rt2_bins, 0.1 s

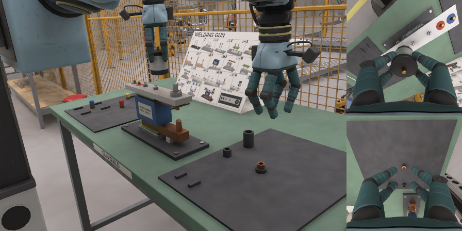R 380 -385 165, 0 0 -100, -100 1 0, 27, tips 19 -22 131, 19 22 131, -19 22 131, -19 -22 131. L 330 -40 254, 0 2 -100, 57 82 1, 29, tips 19 22 130, 19 -23 130, -19 -23 131, -19 22 130. Base. Camera -129 -778 381, 52 79 -33, 81 -58 -9

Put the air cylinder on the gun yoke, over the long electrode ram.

0 128 128 128 128 128 128 193 128 128 128 128 128 128 128 128 128 128 128 128 128 121 122 128 128 128 223 128 128 128 128 128 128 128 128 128 128 128 128 128 128 128
